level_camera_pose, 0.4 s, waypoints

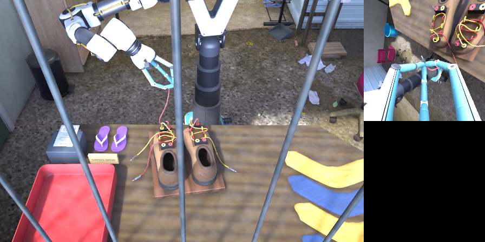R -51 784 955, 59 80 9, -80 57 16, 1, tips 0 -5 199, 8 5 199, -6 3 199. Base. Camera 1835, -1 72 69, 100 2 0
R487696489559580509420557516001t500500500i500500500m500500500 B500500500

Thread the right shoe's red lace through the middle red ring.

R492706483538592506408537516000t500506498i492495497m508497497
